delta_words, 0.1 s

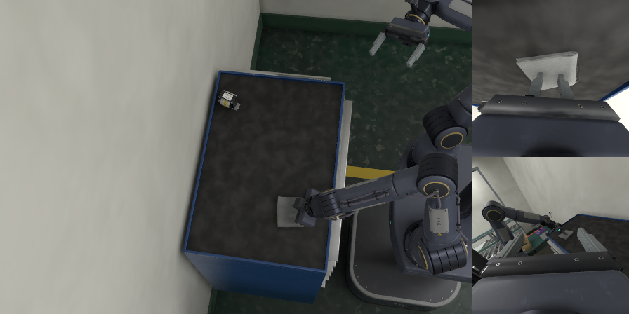R 341 1339 847, -58 7 -81, -76 32 57, 110. L 49 1649 478, -47 87 16, -32 0 -95, 30. Camera 1667, -8 92 38, 100 8 0

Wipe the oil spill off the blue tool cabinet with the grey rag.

R left 1 tipaway 0 L left 20 down 5 near 2 tipaway 0
